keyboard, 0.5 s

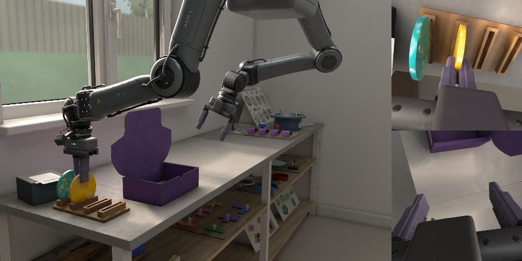R 56 244 1408, -43 89 -11, -82 -34 46, 94. L -339 333 1107, 0 100 -1, 86 0 -50, 7. Base. Camera 430, 0 17 99, 100 0 0

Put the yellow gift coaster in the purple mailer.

L> d35 r53 s18 i5 e1 j4 x7
